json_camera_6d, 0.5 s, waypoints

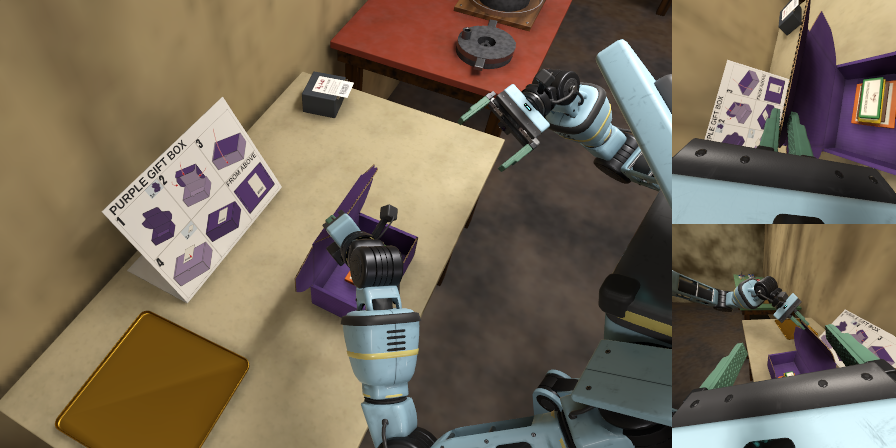R 290 -160 1007, -77 58 -26, -62 -77 12, 110. L -2 2 1037, -33 -33 89, 54 70 46, 13. Base. Camera 1107, 0 -60 -80
{"right": {"position": [0.290, -0.160, 1.007], "rotation": [0.136, -0.254, -0.958, -0.625, -0.772, 0.116], "gripper": 0.110}, "left": {"position": [-0.002, 0.002, 1.037], "rotation": [0.774, -0.632, 0.051, 0.542, 0.702, 0.462], "gripper": 0.013}, "base": [0.000, 0.000, 0.000]}

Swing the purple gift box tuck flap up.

{"right": {"position": [0.289, -0.161, 1.007], "rotation": [0.136, -0.254, -0.958, -0.625, -0.772, 0.116], "gripper": 0.110}, "left": {"position": [0.008, 0.021, 1.054], "rotation": [0.852, -0.495, 0.168, 0.260, 0.680, 0.686], "gripper": 0.042}, "base": [0.000, 0.000, 0.000]}
